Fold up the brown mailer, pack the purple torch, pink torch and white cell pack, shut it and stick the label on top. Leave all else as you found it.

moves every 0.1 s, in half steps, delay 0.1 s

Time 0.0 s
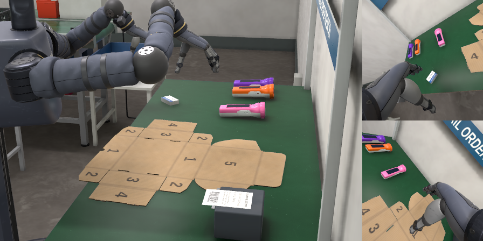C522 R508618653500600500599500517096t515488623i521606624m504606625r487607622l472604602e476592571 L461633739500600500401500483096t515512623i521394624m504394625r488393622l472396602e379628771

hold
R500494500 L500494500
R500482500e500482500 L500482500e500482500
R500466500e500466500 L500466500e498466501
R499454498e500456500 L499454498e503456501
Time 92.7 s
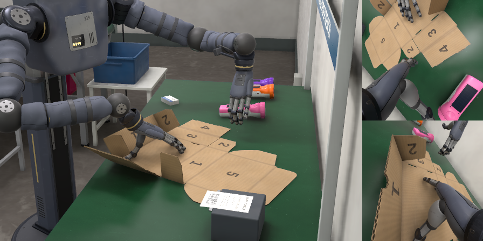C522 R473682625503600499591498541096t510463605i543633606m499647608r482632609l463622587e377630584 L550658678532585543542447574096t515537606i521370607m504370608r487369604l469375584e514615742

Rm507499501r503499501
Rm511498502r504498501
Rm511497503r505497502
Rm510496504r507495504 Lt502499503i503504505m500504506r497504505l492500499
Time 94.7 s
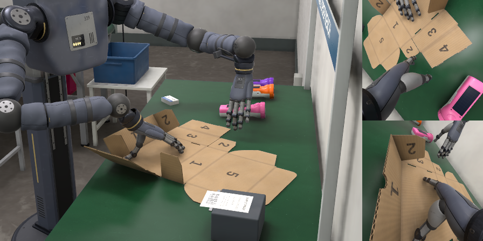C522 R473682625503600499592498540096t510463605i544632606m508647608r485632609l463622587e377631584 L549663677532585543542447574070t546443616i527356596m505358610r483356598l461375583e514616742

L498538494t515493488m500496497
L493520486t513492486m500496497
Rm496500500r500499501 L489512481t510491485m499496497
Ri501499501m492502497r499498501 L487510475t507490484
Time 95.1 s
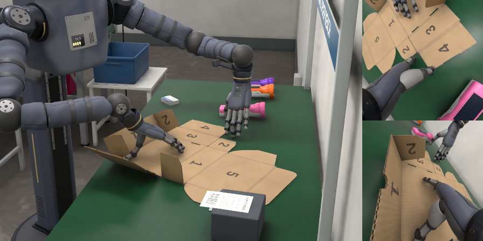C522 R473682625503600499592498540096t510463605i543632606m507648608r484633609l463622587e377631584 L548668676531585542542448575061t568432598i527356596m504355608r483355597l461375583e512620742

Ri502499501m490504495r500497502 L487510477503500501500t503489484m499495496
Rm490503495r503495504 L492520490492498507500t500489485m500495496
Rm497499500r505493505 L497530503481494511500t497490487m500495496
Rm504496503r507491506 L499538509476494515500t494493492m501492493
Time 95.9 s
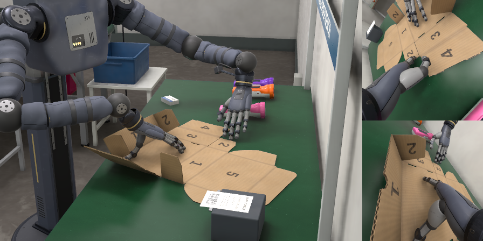C522 R473682625502600499592498540096t510463605i545632606m503648606r485632609l463622587e377631584 L546677676515598516542479588044t564414574i527356596m504353608r483355597l461375583e508626751

L486514490471494515500
L484504485471494513500m504490489
L482496479469496514500t500499499m504489489e484514521
Rm501499502r499499501 L476494470471498513500t501499498m505490490
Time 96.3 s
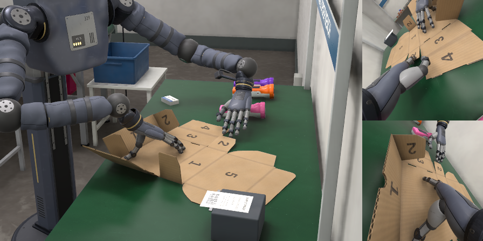C522 R473682625503600499592498540096t512463605i545632606m503647607r485632609l463622587e377631584 L543679675504600494537504593042t563413573i527356596m503355609r483355597l461375583e504630758

Rm502497504r499499501 L472494464473498512500t501499497m506491490
Rm503496505r499498502 L469494458477498508500t501499497i500503502m505495494
Rm505495506r501497503 L471494455485500506500t500499498i501505506m503499500
Rm506494506r503496504 L482498468i501509511m500504506
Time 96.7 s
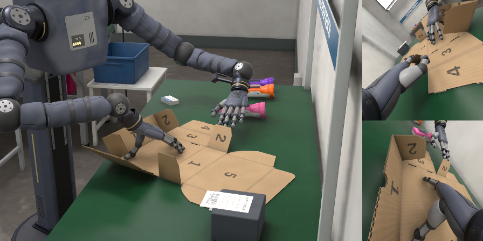C522 R473682625503600499592498540096t512463605i545632606m503648608r483632609l463622587e377631584 L537676667496596473533526591046t564412570i526353591m507348601r483355597l461375583e500634760

Ri501499501m507494505r505495504 L492504484t500499499i502508509m497504505
Ri502499500m507499500r506494504 Li503510511m495504505
Li503510511m497497498
Rm498500500r500499500 Li503509510m499495495
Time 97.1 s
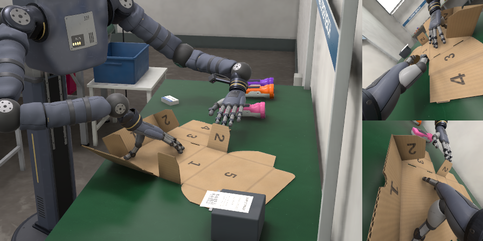C522 R473682625503600499592498540096t512463605i546631606m507647608r485632610l463622587e377631584 L535674664495595470533530590042t564411569i527354594m504352607r483355597l461375583e499635759

R491536505504496505500i502499500m494499500 Li503510510m501496495
Ri503498500m491500499 L502508499m501496495
Rm492499499r503497502 L510496509509504497500m502495493
Rm494497502r506495504 L520484520513506495500m503493491
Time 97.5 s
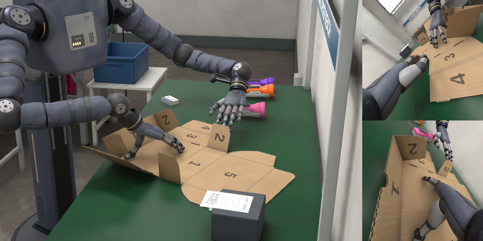C522 R472682625502600499591498540096t511463605i548631605m501649606r482633608l463622587e377631584 L536674665495596471533529590042t564411568i527356596m504350606r483355597l461375583e499635759

Rm499495504r508494505 L530486529514506493500i501505505m503492490
Rm506495506r510495505 L533498537514504493500i498496496m501496495
Rm506499502r502499501 L530516534513502495500i497494495m499502503
R493536505i501499500m509499502r501498502 L526528529510502498500i498494495m498504506
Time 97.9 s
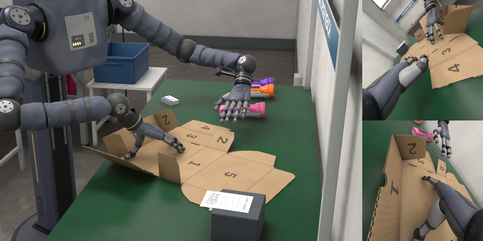C522 R473682625503600499592498540096t512463605i550630605m501647608r485633609l463622587e377630584 L541672672498598480537519591044t564411568i528361601m506342595r483355597l461375583e502631760

Rm511498502r501498501 L521538522508500497500i499497497
Ri502499500m511497503r502496502 L516542513506500498500m499502503
Ri502498500m506495504r503496502 L504544500i500497496
Ri502498500m500494505r504495503 L494540485498500501500i500496495
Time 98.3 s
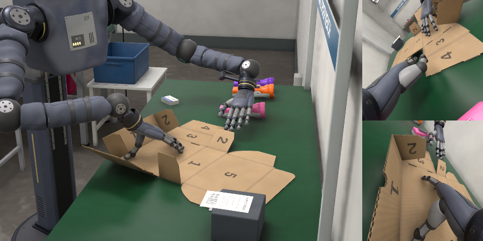C522 R473682625502600499592498540096t512463605i551629605m510648607r484632608l463622587e377631584 L545680677500599485538514592043t564411568i527359600m505346601r483355597l461375583e502631760

Ri502498500m495496504r504494505 L483528470494500502500t501500500
Rm494499501r501499501 L475512462492498503500t502500500i500497496
Rm491498501r501498503 L472496459489498504500t503500501
Rm489498501r503497504 L475486462488498507500t503500501
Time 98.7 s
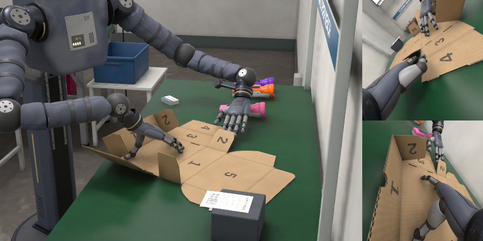C522 R473682625502600499591498540096t512463605i553627605m507648607r483632608l463622587e377630584 L540684670498598480537519591045t565411569i527355596m504346602r483355597l461375583e500635757

Ri501499500m490496502r505496504 L479480465488498507500t503500501i500499499
Ri502499500m494495504r507493505 L482476468491498503500i501497496
Rm502495504r509495503 L491486482496500501500t501500500i501497495
Rm509496505r510496502 Li501497495m500498496
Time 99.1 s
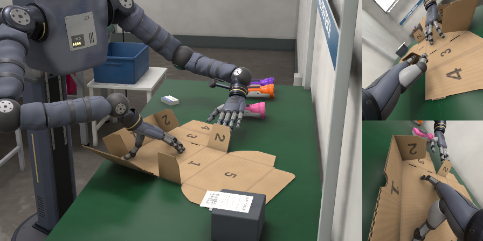C522 R473682625503600499591498541096t512463605i555626605m497646608r483632610l463622587e377630584 L535679664496596473535527590045t569411570i527353593m504347602r483355597l461375583e498637757

Lt499500500i501497495m500499499
Rm505501500r499499500 Lt497500499m500500499
Rm506500500r497498501 L502498495502500499500t495500499i500498498
Rm508500500r495496502 L494474483515502494500i500498497m500500499
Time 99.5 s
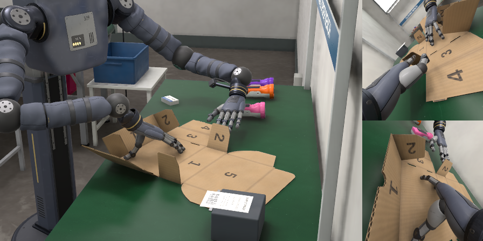C522 R473682625502600499592498540096t513463605i555626605m502648608r485633608l463622587e377631584 L535679663495596473535527590046t567411569i528353592m504347602r483355597l461375583e499637756

Rm509498501r497494504 L486454469528506490500i499498496m499500500
Ri501499500r500493505 L479454455534506487500i499500499m500500501e539460456
Rm503497502r503494505 L473468446534506487500i499504504m500501501
Ri502498500m497495505r505496504 L471488445531506486500i500505507
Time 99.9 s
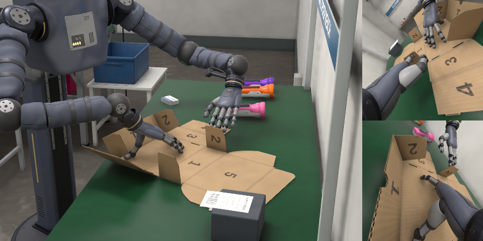C522 R473682626502600499591499541096t512463605i555626605m509648606r482632608l463622587e377630584 L531670657503600493540505592045t564411568i527352591m504348603r483355597l461375583e504631751

L472506447527506488500m501498499
Rm495498502r503499501 L476522453522506490500m501500500
Rm492497503r504497502 L484534463517504494500m501500501
Rm489496504r506496503 L491542476511504496500t502500500m501499499
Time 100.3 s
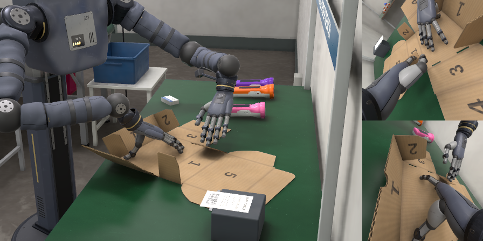C522 R472682625502600499591498541096t512463605i557625605m507648607r482633608l463622587e377630584 L525672647512599512543484589043t564411568i527357597m504348604r483355597l461375583e507628736

Ri501499500m490494505r508494505 L496540484508502497500t503500501m501497497
Ri502498500m492492506r510493506 L500524494t502500500m501497496
Rm497494505r510492506 L499522496t499500500m499497495
Rm503494505r510491506 Lm498496495
